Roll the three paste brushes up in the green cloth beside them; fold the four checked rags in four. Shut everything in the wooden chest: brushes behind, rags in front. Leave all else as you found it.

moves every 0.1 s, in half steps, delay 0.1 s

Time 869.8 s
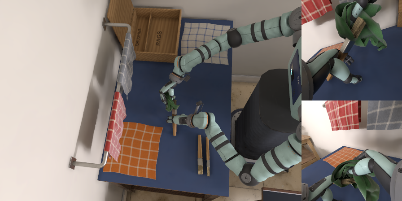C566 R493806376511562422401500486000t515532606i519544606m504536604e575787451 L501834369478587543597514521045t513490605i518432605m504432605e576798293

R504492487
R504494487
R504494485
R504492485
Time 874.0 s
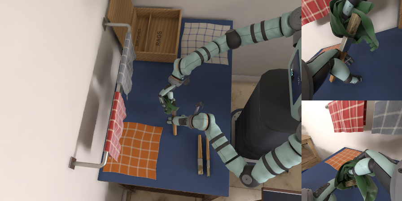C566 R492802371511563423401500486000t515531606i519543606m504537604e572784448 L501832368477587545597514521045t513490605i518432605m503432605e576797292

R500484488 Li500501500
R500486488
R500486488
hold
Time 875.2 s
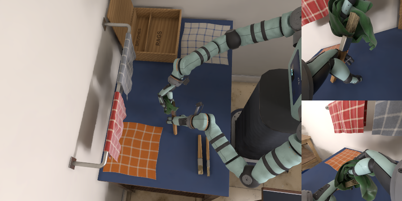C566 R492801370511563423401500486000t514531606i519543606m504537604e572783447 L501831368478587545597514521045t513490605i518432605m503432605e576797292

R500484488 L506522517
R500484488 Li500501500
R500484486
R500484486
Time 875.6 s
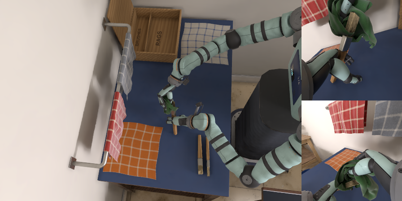C566 R492801370511563423401500486000t514531606i519543606m503537604e572783447 L501831368478586545597514521045t513490605i518432605m504432605e576797292

R500484488
L506522515
R500486488
Li500501501
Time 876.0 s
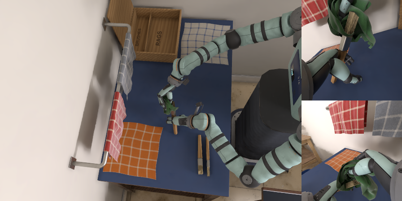C566 R491800370511563423401500486000t514531606i519543606m503537604e571783447 L501831368478587545597514521045t513490605i518432605m504432605e576797292

hold
hold
R502486488
R500484488
R500484486 Li500503500
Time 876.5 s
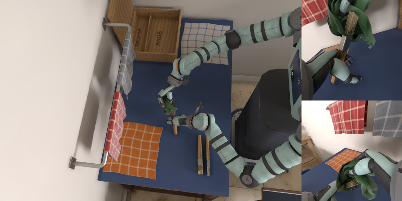C566 R492800370511563423401500486000t514531606i519543606m503537604e571782447 L501831368478587545597514521046t513490605i518431606m504432605e576797292

R500484486 Li500503499
R500482486
hold
hold
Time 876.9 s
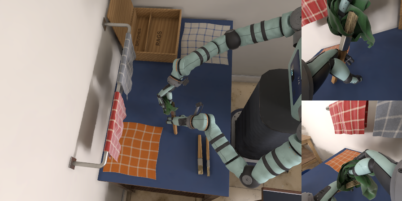C566 R491799369511563423401500486000t514531606i519543606m503537604e571782446 L501831368478586545597514521045t513490605i518432605m504432605e576797292

R500484486
hold
hold
hold
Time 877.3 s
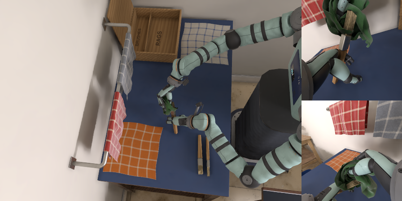C566 R491799369511563423401500486000t514531606i519543606m503537604e571782446 L501831368477586545597514521045t513490605i518432605m503432605e576797292

hold
R500486488
Li499501501
R500484486
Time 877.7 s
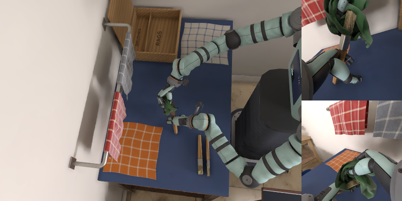C566 R491799369511563423401500486000t514531606i519543606m503537604e571782446 L500831367477586545597514521045t513490605i518432605m503432605e576797292

hold
R500484486
R500482486 Li500503500
hold
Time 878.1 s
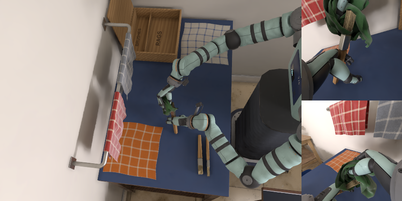C566 R491799368511563423401500486000t514531606i519543606m503537604e571781446 L500831367477586545597514521046t513490605i517431606m504432605e576797291

Li501503500
Li501503500
hold
hold
hold
Li500503499
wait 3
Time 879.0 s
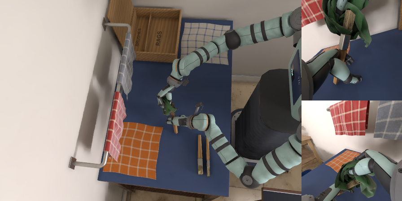C566 R491798368511563423401500486000t513531606i519543606m503537604e570781445 L500831367477586545597514521045t513490605i517432605m503432605e576797291

hold
Li500500501
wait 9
Li499503500
hold
hold
hold
hold
hold
Li501502500
hold
hold
hold
hold
Ri495474485
hold
hold
hold
hold
Li500501500
hold
hold
hold
hold
hold
Li499502500
hold
hold
hold
hold
hold
Li501502500
hold
hold
hold
hold
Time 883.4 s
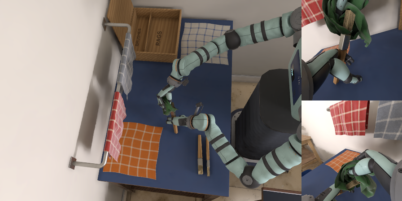C566 R491798368511563423401500486000t513531606i519543606m503537604e570781445 L500831367477586545597514521046t513490605i518431606m503432605e576797291

hold
hold
hold
Li500501501
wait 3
Li500503500
hold
Li499504499
R500486488
R500488486
R502490486 Li500502500
R502490486
R500492486 Li501501500
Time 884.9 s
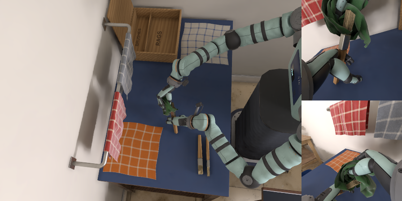C566 R491799368511563423401500486000t513531606i519543606m503537604e571781445 L500831367477586545597514521045t513490605i517433605m504432605e576797291

R500492484
R502492484
R502492482
R502494482 Li500501501
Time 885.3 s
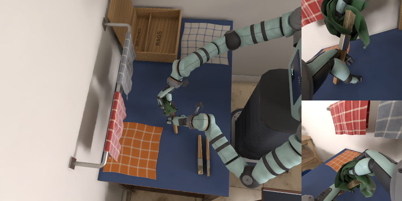C566 R491799367511563423401500486000t513531606i519543606m503537604e571781444 L500831367477586545597514521045t513490605i518433605m504432605e576797291

R502494482
hold
hold
hold
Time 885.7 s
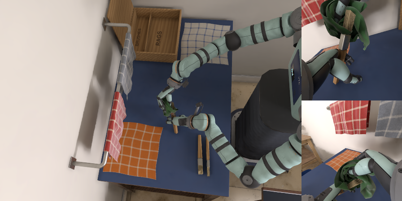C566 R491800367511563423401500486000t513531606i519543606m503537604e571781444 L500831367478586545597514521046t513490605i518431606m504432605e576797291

R502492482
R502494482
R501494480 Li500503500
R501496480
R501496478
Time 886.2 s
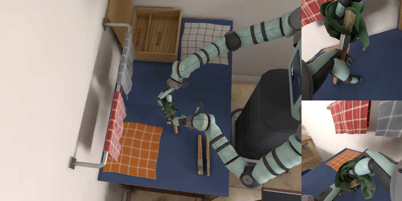C566 R491801366511563423401500486000t513531606i519543606m503537604e571782443 L500831367477586545597514522045t513490605i518431606m503432605e576797291

R501496478
R501496478 Li500503499
R501498476
R501498476
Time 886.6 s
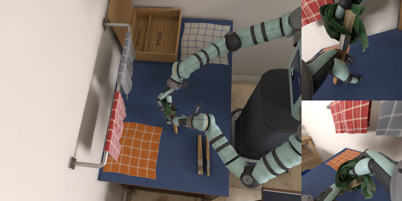C566 R491801366511563423401500486000t513531606i519543606m503537604e571782443 L500831367478586546597514522045t513490605i518433605m504432605e576797291

R503498475
hold
Li499502501
Li499501501
hold
Li500502500
R501498476
R503500473
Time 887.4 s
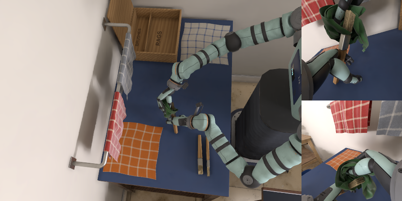C566 R491802366511563423401500486000t513531606i519543606m503538604e571782442 L500831367478586546597514522045t513490605i517432605m504432605e576797291

R503500473 Li501502500
R503502473
R504504471
R504504469
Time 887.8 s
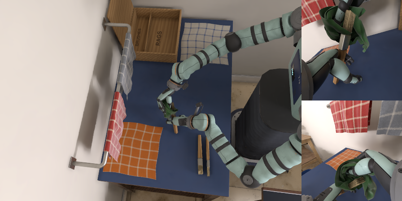C566 R491802365511563423401500486000t513531606i519542606m503538604e571782442 L500831367478586546597514522045t513490605i518432605m503432605e576797291

R504504469
R504506469
R504508467
hold
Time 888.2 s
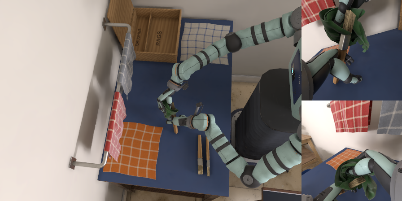C566 R491803365511563423401500485000t513531606i519542606m503538604e571782441 L501831367477586546597514522045t513490605i518432605m504432605e576797291

R504506467
hold
hold
Li500502501
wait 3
R502504471 Li500504500
R505506477
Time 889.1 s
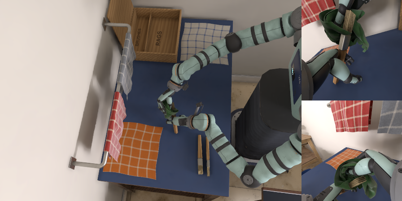C566 R491803365512563423401500485000t513531606i519542606m503538604e571782441 L501831367477586546597514522046t513490605i518431606m504432605e576797291

R505506479 Li500504499
R504506483
R504506485
R506504487
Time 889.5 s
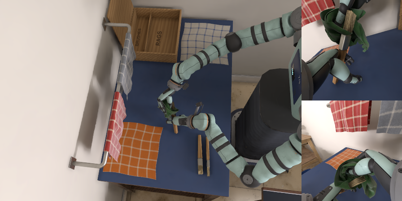C566 R491804366512563423401500485000t513531606i519542606m503538604e571783443 L501831368478586545597514521045t513490605i518433605m504432605e576797292

R507506489
R505508489
R505508491
R507508491
